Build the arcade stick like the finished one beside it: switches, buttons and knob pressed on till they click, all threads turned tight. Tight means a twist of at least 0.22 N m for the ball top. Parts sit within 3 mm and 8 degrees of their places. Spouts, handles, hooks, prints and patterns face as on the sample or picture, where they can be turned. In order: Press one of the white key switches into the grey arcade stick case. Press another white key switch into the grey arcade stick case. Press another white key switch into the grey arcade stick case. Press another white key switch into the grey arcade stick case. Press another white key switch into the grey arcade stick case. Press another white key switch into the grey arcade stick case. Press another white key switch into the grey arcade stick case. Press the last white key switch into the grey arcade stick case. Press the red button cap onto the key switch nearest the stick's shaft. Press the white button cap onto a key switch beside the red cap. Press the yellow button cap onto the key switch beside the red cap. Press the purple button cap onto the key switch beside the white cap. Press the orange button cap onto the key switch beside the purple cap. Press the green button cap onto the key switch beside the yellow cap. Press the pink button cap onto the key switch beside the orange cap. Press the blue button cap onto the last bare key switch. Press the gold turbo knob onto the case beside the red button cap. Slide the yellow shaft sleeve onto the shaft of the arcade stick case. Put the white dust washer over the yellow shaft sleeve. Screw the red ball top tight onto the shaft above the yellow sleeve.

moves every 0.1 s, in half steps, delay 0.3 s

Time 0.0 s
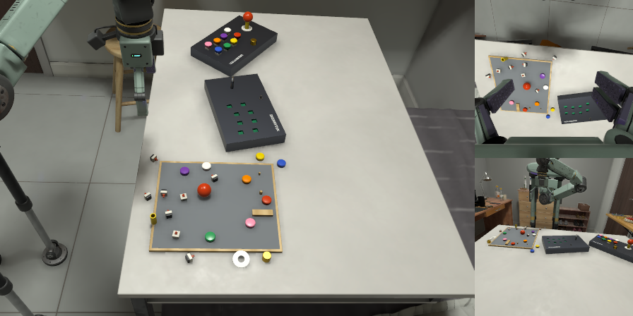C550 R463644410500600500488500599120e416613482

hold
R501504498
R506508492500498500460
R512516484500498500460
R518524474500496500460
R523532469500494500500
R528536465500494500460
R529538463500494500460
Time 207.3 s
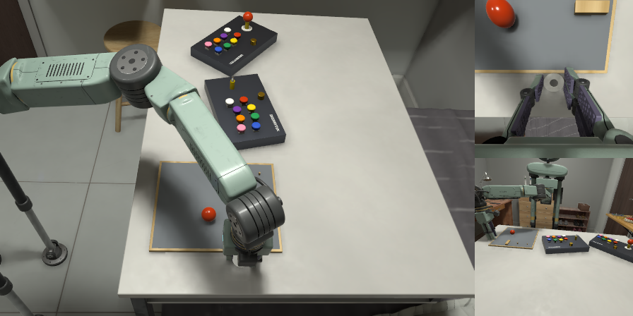C550 R516693347499597523600500503034e463631406

R496468578496500499500
R496476599494500502500
R494482609494500502500
R495484611494500502500
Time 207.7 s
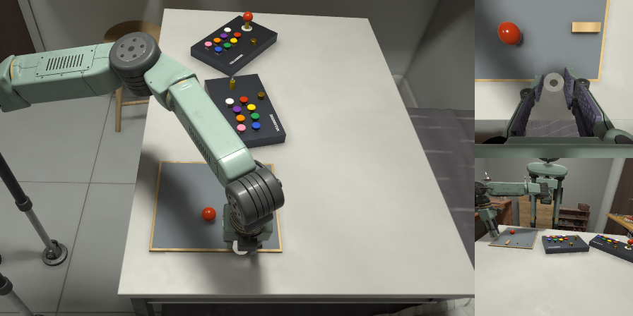C550 R516687356500598522600499503034e462626416

R493484610496500501500
R494482614494500502500e464494597
R493482612494500500500
R494484609494500502500
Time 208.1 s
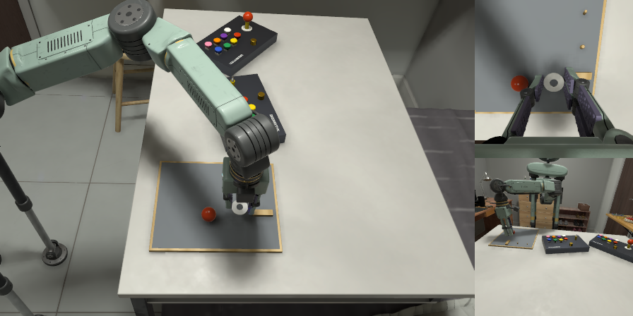C550 R515684379500598517600500503034e457622438

R495484611496500501500
R495484613496500501500
R493486610496500499500
R494486614494500500500
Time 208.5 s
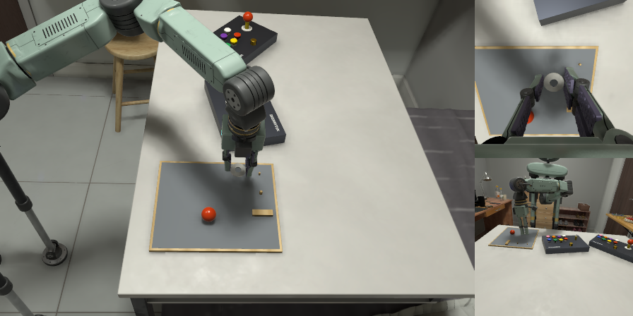C550 R514680402500599513600500502034e448621456

R495486611494502502500
R495488611494502502500
R493490612496502499500
R493490610496500499500
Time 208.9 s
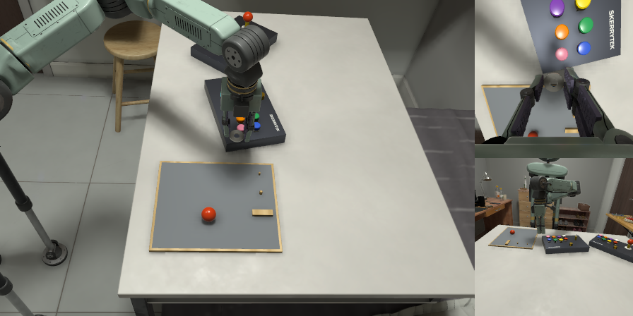C550 R513677425500600509600500502034e437621470

R495490611496500501500e459516538
R495490611494500502500
R495494603496500499500
R494498591496500499500
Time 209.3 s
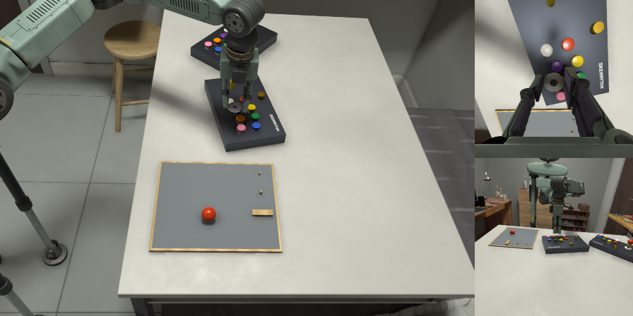C550 R511675449500600505600500501034e428623479

R496504563
R498506538
R500506516
hold
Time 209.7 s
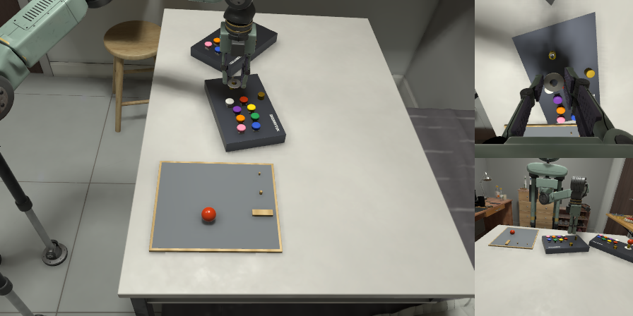C550 R510674468500600501600500501034e422625484

hold
hold
hold
R499500504
R497502511
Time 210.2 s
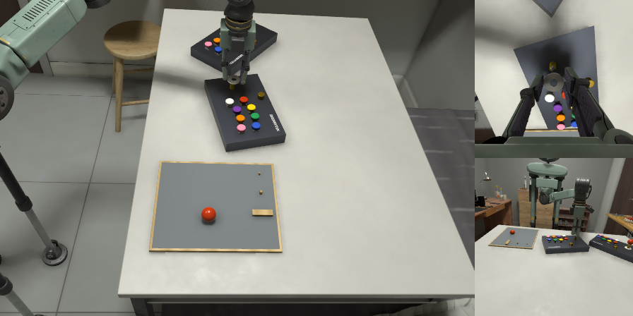C550 R510675469500600502600500501034e422625484

R498504521
R497506526
R497510519
R499516511
R501518504
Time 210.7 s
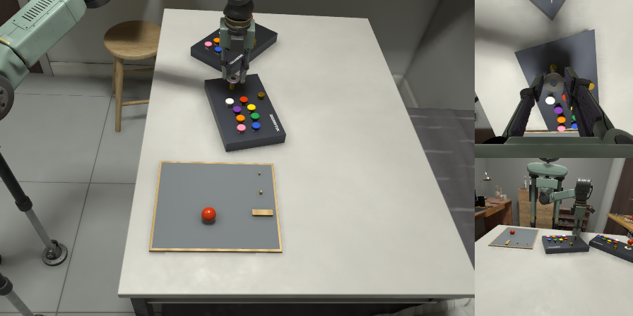C550 R510675472500600501600500501034e421626485

R501518502
R500514500
R500510500
hold
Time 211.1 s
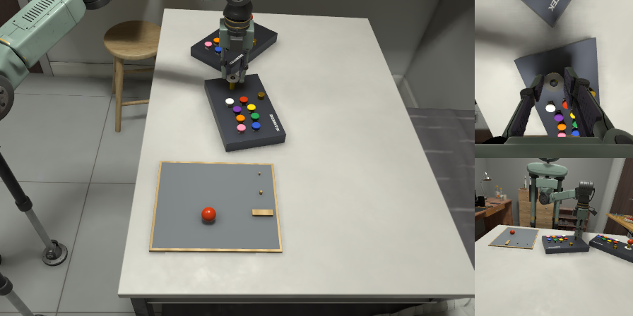C550 R510679474500600502600500501034e421628485

hold
hold
R500506500
R499512498
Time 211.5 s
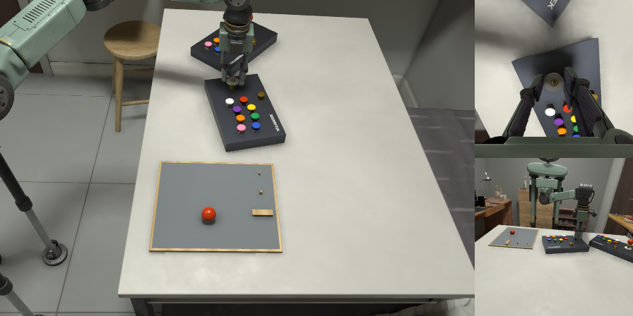C550 R510680474500600502600500501034e421628486

R500520500
R500524500
R500522500
R500516500
hold
